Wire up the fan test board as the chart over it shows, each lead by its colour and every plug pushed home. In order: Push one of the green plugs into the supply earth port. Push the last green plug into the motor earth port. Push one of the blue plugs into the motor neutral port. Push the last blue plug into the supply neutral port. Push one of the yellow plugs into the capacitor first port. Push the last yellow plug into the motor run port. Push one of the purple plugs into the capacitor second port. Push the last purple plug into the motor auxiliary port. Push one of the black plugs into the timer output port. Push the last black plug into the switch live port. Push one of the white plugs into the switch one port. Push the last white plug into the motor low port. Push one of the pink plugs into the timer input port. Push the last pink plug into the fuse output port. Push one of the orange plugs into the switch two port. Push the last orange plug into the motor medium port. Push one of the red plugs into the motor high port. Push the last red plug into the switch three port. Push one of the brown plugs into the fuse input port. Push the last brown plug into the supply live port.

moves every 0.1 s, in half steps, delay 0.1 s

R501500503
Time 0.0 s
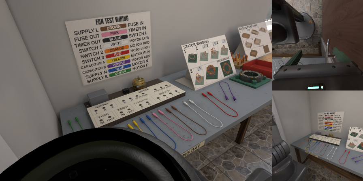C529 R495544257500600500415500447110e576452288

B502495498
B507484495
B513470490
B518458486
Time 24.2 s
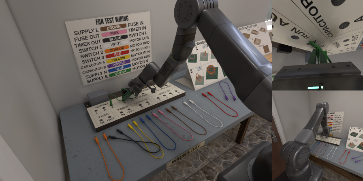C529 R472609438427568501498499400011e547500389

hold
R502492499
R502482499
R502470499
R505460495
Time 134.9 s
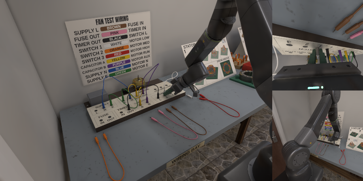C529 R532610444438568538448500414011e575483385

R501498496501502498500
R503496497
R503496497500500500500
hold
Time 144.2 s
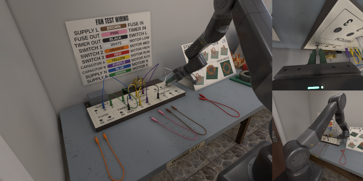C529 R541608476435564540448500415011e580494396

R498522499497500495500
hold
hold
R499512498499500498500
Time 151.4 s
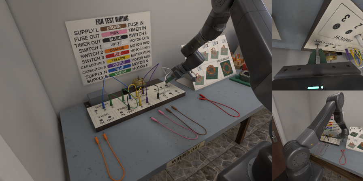C529 R541607476440571537448500414011e577492394

R499518498
R498522499499500498500
R498522499
R498522499
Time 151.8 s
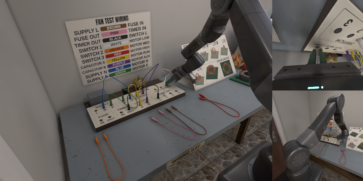C529 R540609476439570537448500414011e577494395

R498520499
R499504498
R501500498498500499500
R501498496500500500500
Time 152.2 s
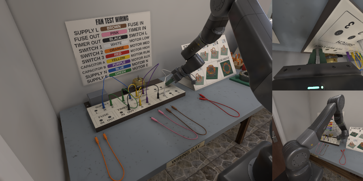C529 R540611476439570537448500414011e578495396

hold
hold
R499498498500500500513
hold
hold
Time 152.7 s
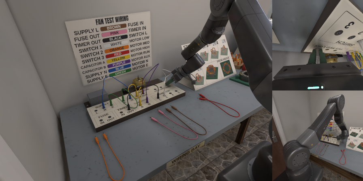C529 R540611476439570537448500415011e578495396

hold
R501498498
hold
R501496498
R499482498
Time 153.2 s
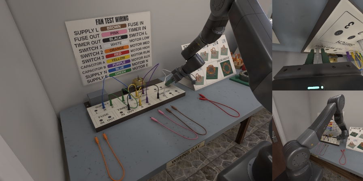C529 R541611476439570537448500414024e578495396

R499462498
R499430498
R499402496
R499386487495504503500
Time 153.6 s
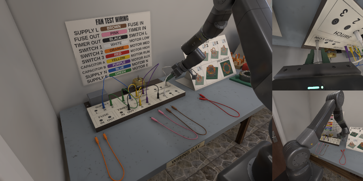C529 R540600476439570537448500415024e578490392

R496386476490514512500
R493402452480528527500
R489424428466544540500
R488444418454556551500
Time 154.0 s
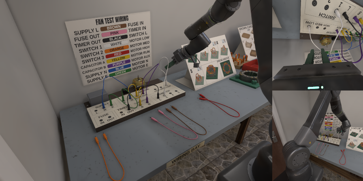C529 R540578468435566539437483424024e580476378

R486458417448562560500
R487474421444566565500
R488484426440566564500
R491496431436564563500
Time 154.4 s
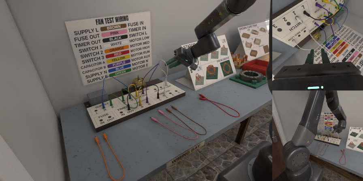C529 R536570450430551550434426484024e584465362

R490504433436562563500
R490516433434562562500
R490524433434562562500
R490534433433562560500
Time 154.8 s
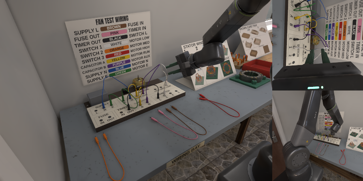C529 R535572437433546558474412540024e584463357

R491544431432562557500
R489558428431560553500
R489568428430560549500
R490578426432558543500
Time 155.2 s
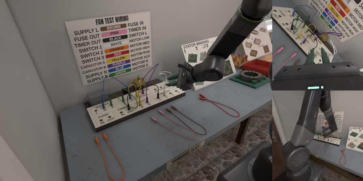C529 R532583423442551563534446576024e582463358

R490584426436552534500
R491578435447540524500
R494564446460530516500
R496544462474520509500
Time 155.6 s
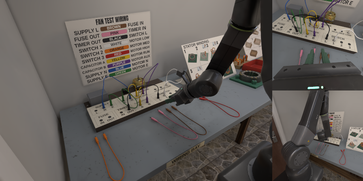C529 R530600408450565557570491571024e576468366

R499526475486512504500
R499512487494504500500
hold
hold
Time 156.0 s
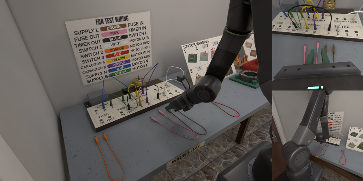C529 R530605404453569554575500566024e573472370

hold
hold
hold
hold
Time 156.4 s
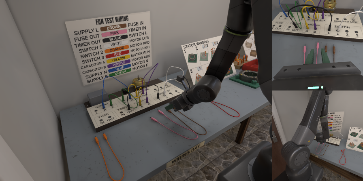C529 R530605404452569554575500566024e573472370

hold
hold
hold
R491510510
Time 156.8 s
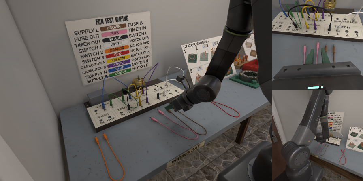C529 R530605404452569554575500566024e573472370

R481522522
R472536532500502500500
R467544534
R471544529
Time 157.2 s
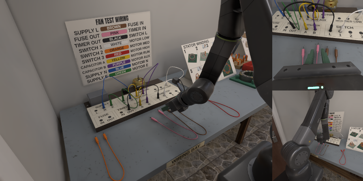C529 R525611409453569554575500566024e569476375

R482536520500500500500
R493524510
R497514503
R498506499
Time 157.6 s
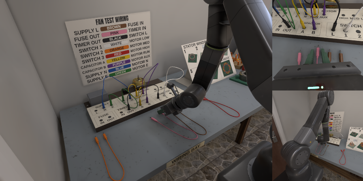C529 R522618413453570554576500566024e564484383

R501502498
hold
R501498498500500500476
R501498498
hold
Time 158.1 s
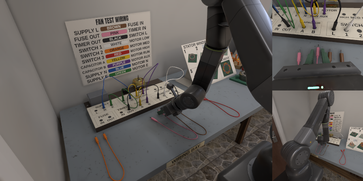C529 R522619413453570554575500566024e564485384

hold
hold
hold
R501482498
R501460496
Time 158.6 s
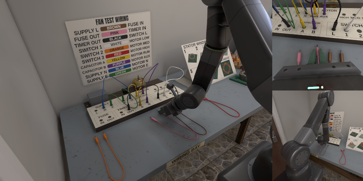C529 R522618413453569554575500566010e564485384

R500430494500498500500
R495410495503496497500
R485398496513490491500
R473394494521482483500
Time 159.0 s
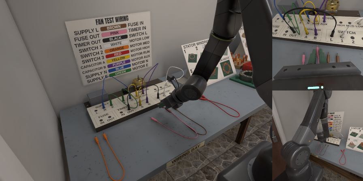C529 R521605413453569554574499567010e568473370

R462390495528474475500
R452388495535468466500
R448394493537466458500
R446402493536464452500
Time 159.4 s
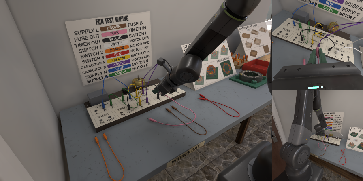C529 R513582412455566560559472576010e571460346

R443416494532462445500
R441430494528462437500
R440450493525462428500
R438466493521462421500
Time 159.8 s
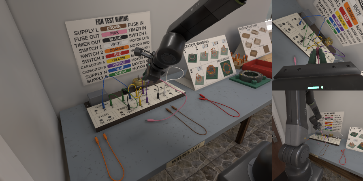C529 R501564411465568565518437576010e573456332

R435490494514464415500
R436514492506466412500
R438538493497468414500
R442556492492472419500
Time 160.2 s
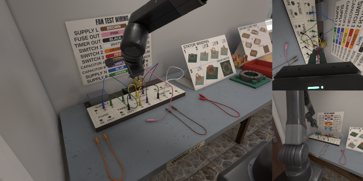C529 R487561409491575566456438565010e559460335

R444570492490478426500
R448578493489482435500
R454586493490486447500
R462588495491488458500
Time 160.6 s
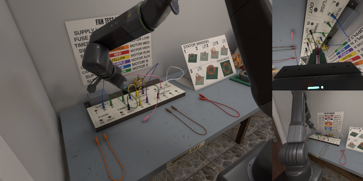C529 R474575408523575561421478557010e533476344

R479584502493492473500
R495580511496496486500
R507568512
R509554511
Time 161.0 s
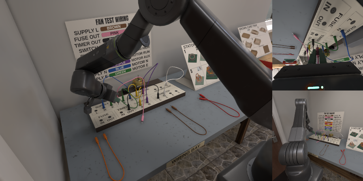C529 R469594408536572559415499553010e517492350

R508536509
R507520506
R504508501
R502502499500500500500
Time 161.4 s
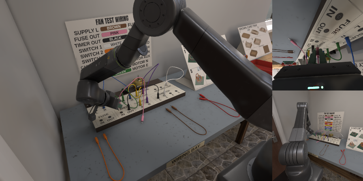C529 R470603410536572559415500552010e514497353

hold
hold
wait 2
R504496501
hold
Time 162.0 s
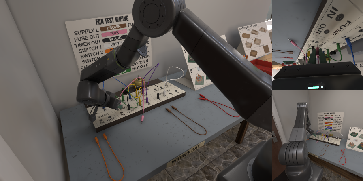C529 R470604410536572559415500552010e514497353

hold
R504498499
hold
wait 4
R501506498498500499500
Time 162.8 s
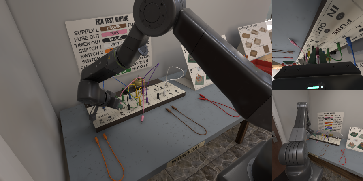C529 R470603411536572559415500552010e514497353

R501516496
R501518498
R501516498
R502516499
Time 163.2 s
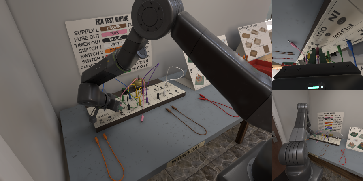C529 R470607410536572559415501552010e513498353

R504518499
R504522501498500501500
R504522501495500503500
hold
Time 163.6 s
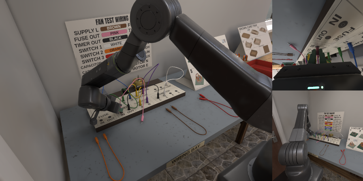C529 R470610410536573559415500552011e512501354

hold
R504504499498500499500
R502498499500500500500
R502498499500500500500
